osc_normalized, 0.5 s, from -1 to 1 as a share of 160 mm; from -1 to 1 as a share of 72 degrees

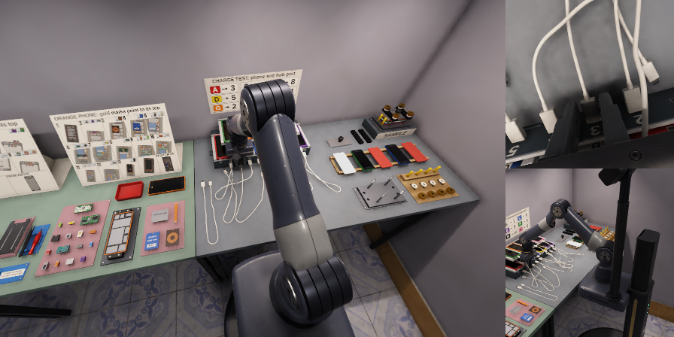R 589 85 36, -1 0 -100, -1 100 0, 24. Base. Head -11 52. Camera 16 140 735, 60 -12 -79, -19 -98 0

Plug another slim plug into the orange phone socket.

[-0.005, 0.014, 0.242, 0.000, 0.000, 0.027, 0.58, -0.002, 0.000, 0.000, 0.000, 0.000]
